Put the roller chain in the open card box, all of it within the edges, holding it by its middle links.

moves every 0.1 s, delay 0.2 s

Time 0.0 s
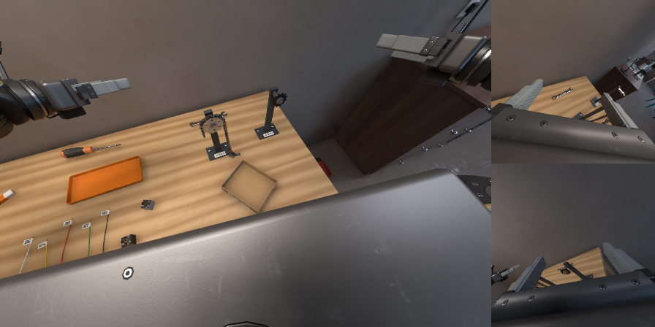C562 R576548348441522577578541548110e652526241 L420565341548537580587469462110e347572252

hold
B496500500
B487500500
B473500500
B460500500
B448500500
B441500501
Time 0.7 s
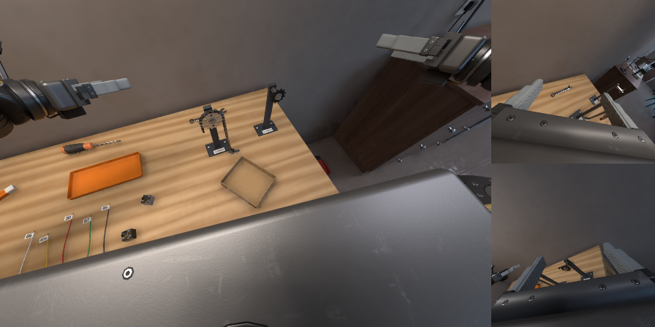C562 R576549347441522577578541548110e652526242 L420566340548537580587469462110e347572252

B435500501
B434500501
B435500500
B439500500
B447500500
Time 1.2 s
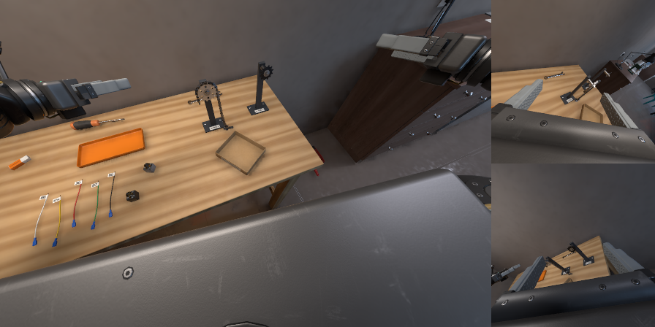C562 R576548348441522577578541548110e651526245 L420565341548537580587469462110e346572255

B457500500
B470500500
B484500500
hold
hold
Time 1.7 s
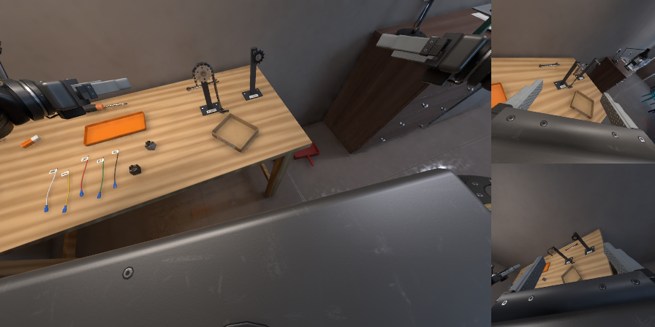C562 R576548348441522578578541548110e652526243 L419565341548536580587469462110e346572253

hold
hold
hold
hold
hold
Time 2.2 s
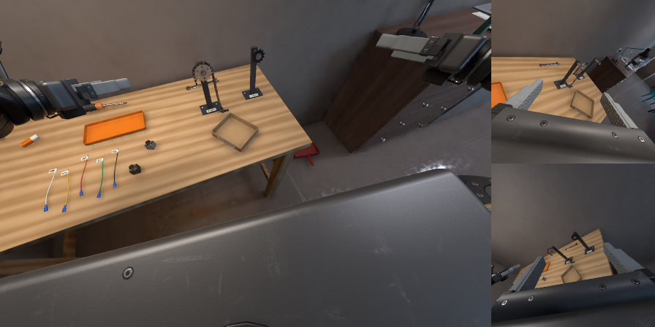C562 R576548348441522577578541548110e652526241 L420565341548537580587469462110e347572252

hold
R496501503
R491503506501500500495
R481506514501500499500
R473509521501500498489
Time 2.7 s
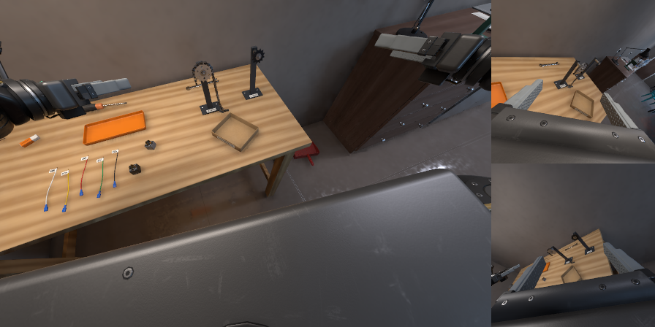C562 R575548348441522577578541548110e652526242 L420565341548537580587469462110e347572252

R465512527501499498500
R459513531502499498494
R458513532503499498500
R457514532503500498494
R456514532502500498500
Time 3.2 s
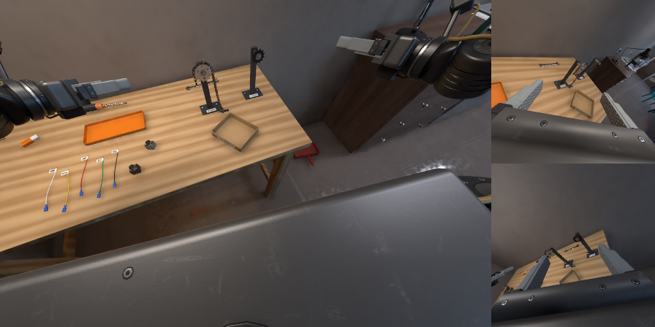C562 R559554361440522577578538550093e654536268 L420565341548537580587469462110e347572252

R456514532502500497494
R456515530502499497500e463536559
R455516528502499497493
R455517526503499497500
R454519524503499497494
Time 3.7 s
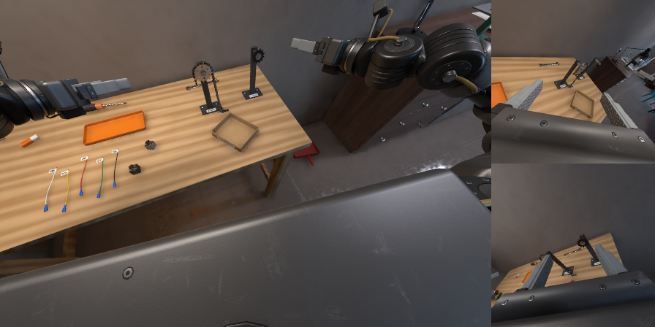C562 R537561377440521577579532552074e640561304 L420565341548537580587469462110e347572251

R454523519501499495500
R453525515499499493494
R453528509496499489500
R454532504493499486495
R456534496492499485500
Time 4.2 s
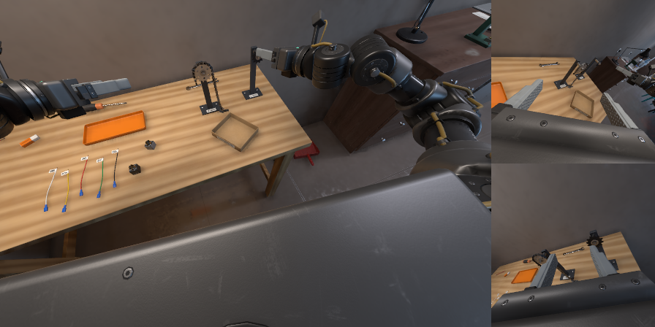C562 R513572387441525576580524554062e618575325 L420565341548537580587469462110e347572251

R457536490492499484494
R460536485492498484500
R461535483492498484496e439481524
R466532484492499486500e445475519
R471527486494499487500e452471515
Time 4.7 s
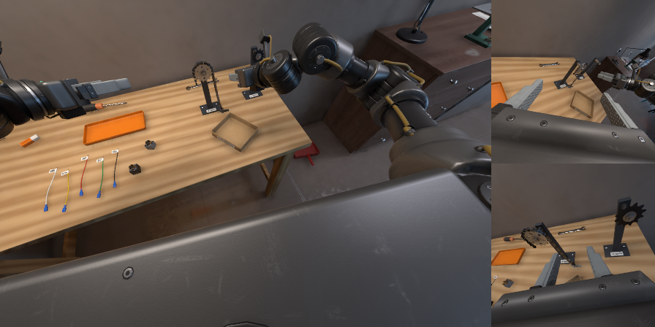C562 R491590384449550570583510555047e590571341 L420565341548537580587469462110e347572252

R480520490495499491500e466476508
R488512494497500494500e477484505
R495506497e489491503
R499502499499500499500e496496501
hold
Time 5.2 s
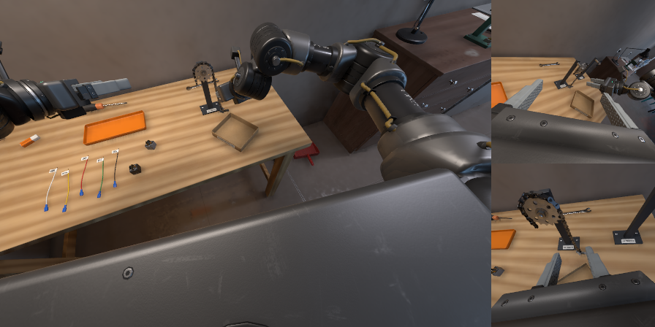C562 R480601379458563565584500555047e570561348 L420565341548537580587469462110e347572252

hold
hold
R497502504500500500497
R493505510
R488508518
R484511524500500500495
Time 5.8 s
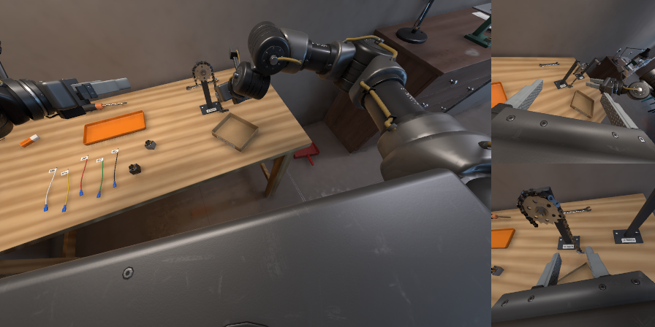C562 R479601379458564564584500555047e568560348 L420565341548537580587469462110e347572252

R481512527
R481511526501500500461
R486508520
R491505513
R496502507
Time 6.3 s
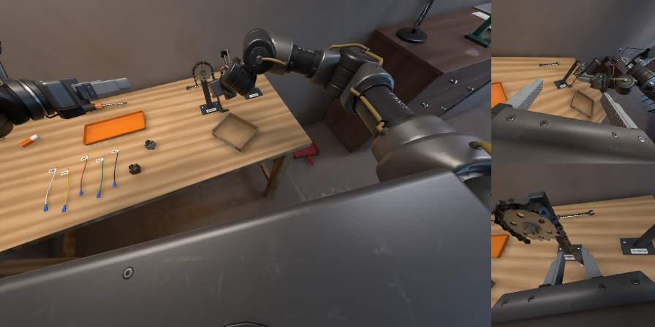C562 R471607391458565564584500555025e563564347 L420565341548537580587469462110e347572252

R499502502500499501500
hold
hold
hold
R504500497
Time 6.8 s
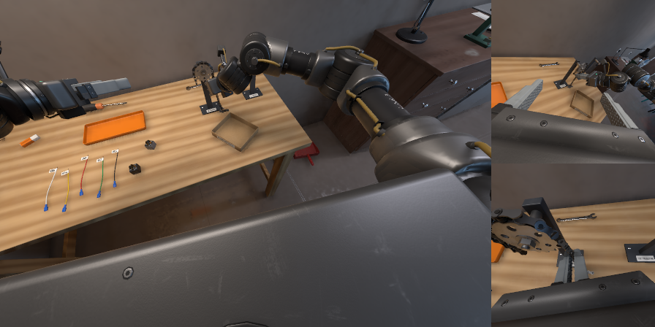C562 R469608394457564564583500555006e562565348 L420565341548537580587469462110e347572252

R509497494
R516490489
R520481486
R516468487
R508458491501500500500
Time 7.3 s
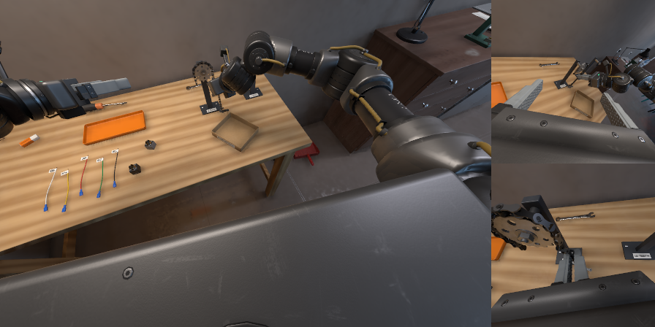C562 R472606392457564564583500556006e565565347 L420565341548537580587469462110e347572251

R501449495502501501500e496457505
R496445497e493442502
R495440498502500501500e495430498
R496441497502500501500e496434494
R497442497e498437489
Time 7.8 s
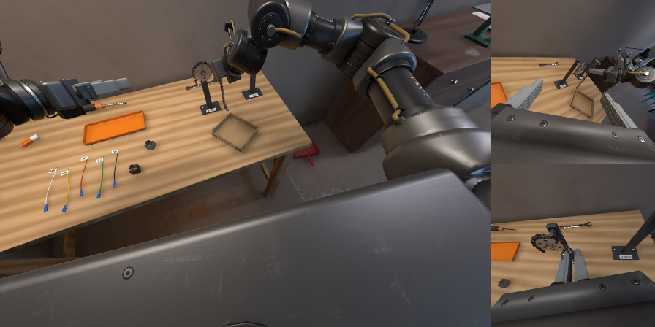C562 R476585388457562565584500555006e567548349 L420565341548537580587469462110e347572251

R498443498501500501500e498445487
R499443497502500501500e500448484
R501445492502500502500e502453483
R509462478501500501500e509456481
R519484466500500500500e516460480
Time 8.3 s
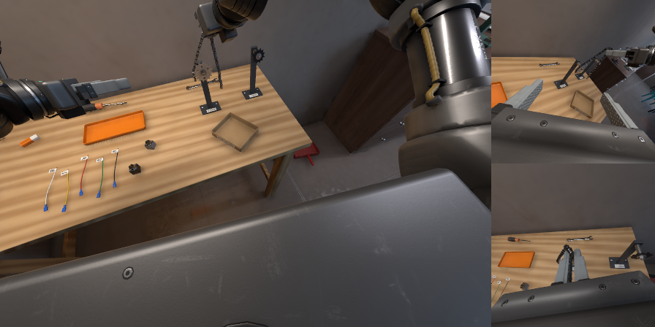C562 R474556387456559567583500555006e565517343 L420565341548537580587469462110e347572251

R523509462499500499500e517474485
R523528465498500498500e513483489
R518540472497500498500e506497497
R514542479497500498500e501507504
R510544484497500498500e497514509
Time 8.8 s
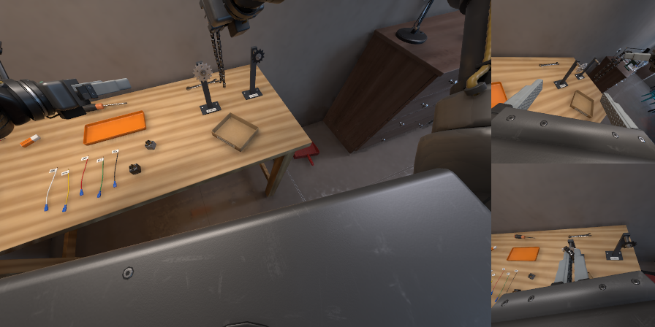C562 R482551372456559567583500555006e571500335 L419565341548537580587469462110e347572252

R508545486
R507543488498500499500
R506539490498500499500
R504529493
R503518494499499499500
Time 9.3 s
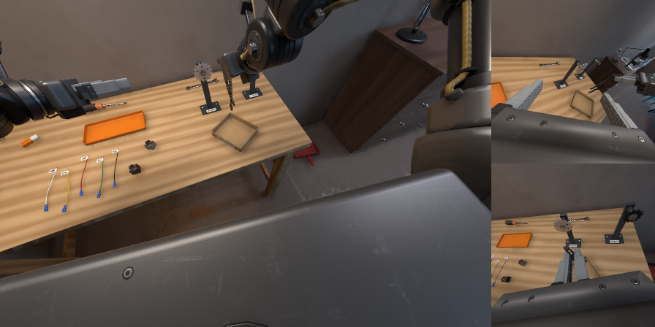C562 R487573363457563565584500555006e570507339 L420565341548537580587469462110e347572251

R502508497
R501502499500500500500
hold
hold
hold
